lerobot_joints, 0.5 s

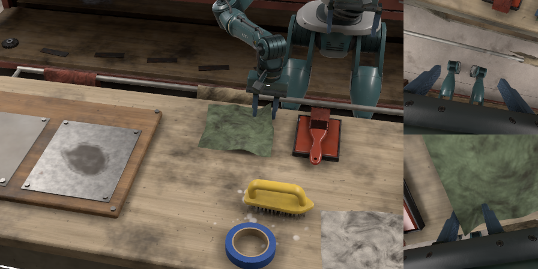R joints 76 24 -66 65 66 -98 35, 601 -184 874, 9 -4 -100, 1 -100 4, 42. L joints 112 18 -86 92 -68 99 -104, 416 25 1058, 0 0 -100, 0 -100 0, 110. Torso joints 318. Camera 1872 -55 1902, -73 -18 -66, -22 98 -2
{"right_j1.pos": 76.2, "right_j2.pos": 23.9, "right_j3.pos": -66.0, "right_j4.pos": 65.2, "right_j5.pos": 65.7, "right_j6.pos": -98.0, "right_j7.pos": 35.4, "right_grip.pos": 38, "left_j1.pos": 112.4, "left_j2.pos": 18.1, "left_j3.pos": -86.4, "left_j4.pos": 91.8, "left_j5.pos": -68.2, "left_j6.pos": 99.5, "left_j7.pos": -103.7, "left_grip.pos": 100, "t1.pos": 317.6}

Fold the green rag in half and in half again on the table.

{"right_j1.pos": 75.7, "right_j2.pos": 24.4, "right_j3.pos": -66.0, "right_j4.pos": 65.0, "right_j5.pos": 65.6, "right_j6.pos": -97.4, "right_j7.pos": 34.9, "right_grip.pos": 38, "left_j1.pos": 112.4, "left_j2.pos": 18.0, "left_j3.pos": -86.4, "left_j4.pos": 91.5, "left_j5.pos": -68.2, "left_j6.pos": 99.5, "left_j7.pos": -103.8, "left_grip.pos": 100, "t1.pos": 317.3}
